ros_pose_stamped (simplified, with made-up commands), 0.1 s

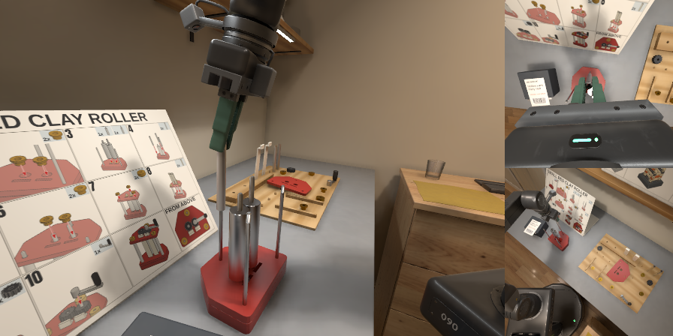R 538 -184 234, 23 -12 -97, -45 -89 0, 12. Base. Camera 561 150 291, -20 -94 -28, -98 19 4
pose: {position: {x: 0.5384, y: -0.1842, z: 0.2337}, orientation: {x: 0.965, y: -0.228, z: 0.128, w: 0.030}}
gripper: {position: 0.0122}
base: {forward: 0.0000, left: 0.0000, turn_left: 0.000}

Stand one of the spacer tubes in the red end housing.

pose: {position: {x: 0.5385, y: -0.1840, z: 0.2000}, orientation: {x: 0.965, y: -0.228, z: 0.129, w: 0.030}}
gripper: {position: 0.0004}
base: {forward: 0.0000, left: 0.0001, turn_left: 0.000}
